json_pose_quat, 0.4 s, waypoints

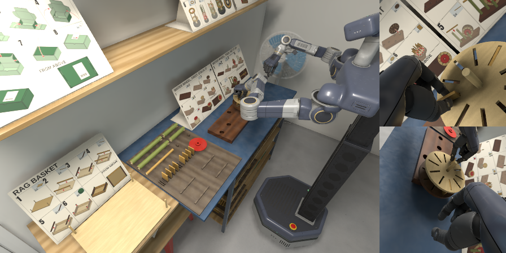R 491 -294 208, 0 1 -100, 24 97 1, 5, tips 16 32 125, 16 61 125, 7 44 74, -10 40 66, -21 40 60. L 567 -15 138, 8 -2 -100, -96 26 -8, 0, tips 15 -37 124, 17 -54 126, 6 -44 68, -9 -41 61, -21 -40 55. Base. Camera 58 1134 990, 47 -57 -67, -78 -62 -2
{"right": {"position": [0.491, -0.294, 0.208], "rotation": [0.000, -0.120, -0.993, -0.003], "gripper": 0.005, "thumb": [0.016, 0.032, 0.125], "index": [0.016, 0.061, 0.125], "middle": [0.007, 0.044, 0.074], "ring": [-0.010, 0.040, 0.066], "little": [-0.021, 0.040, 0.060]}, "left": {"position": [0.567, -0.015, 0.138], "rotation": [0.026, -0.606, 0.794, -0.032], "gripper": 0.000, "thumb": [0.015, -0.037, 0.124], "index": [0.017, -0.054, 0.126], "middle": [0.006, -0.044, 0.068], "ring": [-0.009, -0.041, 0.061], "little": [-0.021, -0.040, 0.055]}, "base": [0.000, 0.000, 0.000]}

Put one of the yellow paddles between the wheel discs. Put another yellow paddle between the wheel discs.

{"right": {"gripper": 0.006, "index": [0.015, 0.062, 0.125], "ring": [-0.010, 0.040, 0.065]}, "left": {"position": [0.567, -0.015, 0.154], "gripper": 0.001, "thumb": [0.015, -0.034, 0.124], "index": [0.016, -0.058, 0.126], "middle": [0.006, -0.043, 0.069], "ring": [-0.010, -0.040, 0.062], "little": [-0.021, -0.040, 0.054]}}
